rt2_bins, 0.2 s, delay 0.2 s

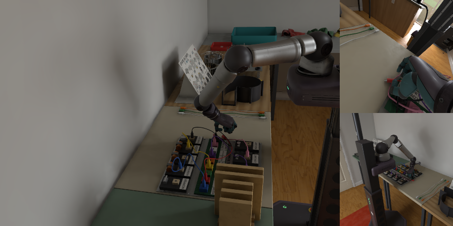R 418 -49 44, 5 -23 -97, -98 -21 0, 13, tips 18 27 106, 17 67 108, 6 43 74, -10 40 66, -22 39 59. Base. Camera 279 1360 885, 25 -85 -46, -97 -25 -6

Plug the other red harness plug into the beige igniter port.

0 128 127 119 128 127 128 219 128 128 128 128 128 128 128 128 128 128 128 128 128 128 128 128 128 128
